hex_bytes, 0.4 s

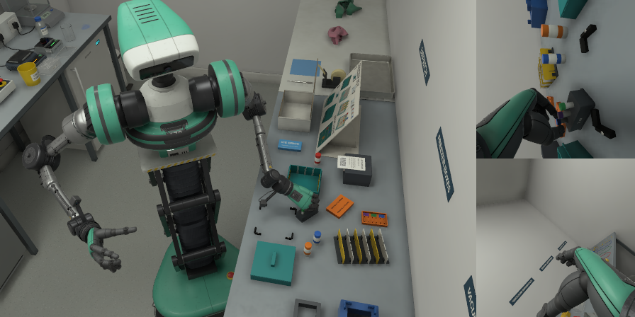R -349 937 627, 98 -14 -12, -16 -26 -95, 96, tips 15 -12 123, 21 106 124, 4 106 125, -13 107 122, -28 104 102. L 245 1278 1023, 61 67 42, -57 0 82, 4, tips 15 -33 125, 15 -61 126, 6 -44 74, -10 -40 67, -21 -39 60. Base. Camera 1329, -3 70 71, 100 4 0

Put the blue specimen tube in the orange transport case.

8008008008008008000008008008008008008008008008008008008008008008007FE7FE804800800800FFF8057CC7F28108407F68008008008008007E67FF7FA7F3800800800
